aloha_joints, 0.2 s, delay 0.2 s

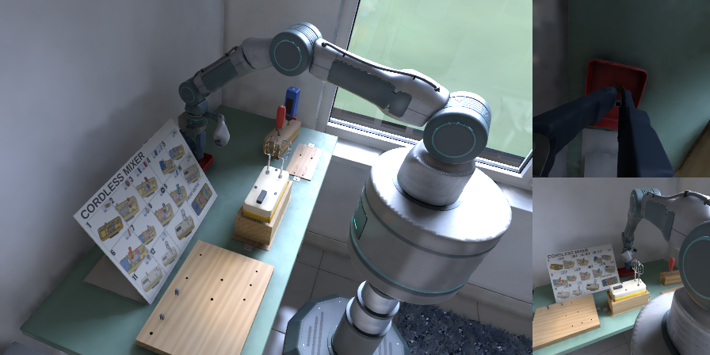R joints 17 76 55 0 50 -95, 706 -214 836, -3 1 -100, -98 21 3, 10. Torso joints 320. Base. Camera 351 767 1661, 8 -75 -66, -97 -20 10
[0.305, 1.329, 0.960, -0.004, 0.874, -1.663, 0.11, 0.320, 0.000, 0.000, 0.000]

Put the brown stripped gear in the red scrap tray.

[0.306, 1.345, 0.946, -0.004, 0.873, -1.664, 0.08, 0.319, 0.000, 0.000, 0.000]
